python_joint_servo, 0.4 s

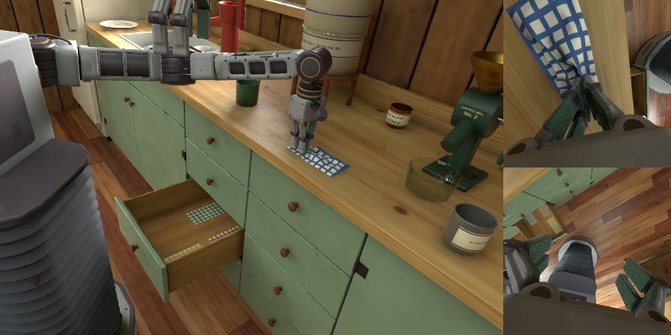R joints 151 7 -123 70 -28 98 -132, 508 12 1223, 0 0 -100, 0 -100 0, 112. L joints 84 33 -66 54 73 -103 -26, 738 331 901, 0 1 -100, -70 -72 0, 2. Torso joints 203. Camera 680 -538 1366, -7 84 -54, 99 13 8
right.servo_j([2.627, 0.122, -2.144, 1.217, -0.497, 1.703, -2.298])
right.gripper.move(0.112)
left.servo_j([1.458, 0.569, -1.154, 0.940, 1.268, -1.798, -0.455])
left.gripper.move(0.002)
torso.move(0.203)

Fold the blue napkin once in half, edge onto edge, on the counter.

left.servo_j([1.455, 0.572, -1.151, 0.950, 1.273, -1.802, -0.448])
left.gripper.move(0.006)
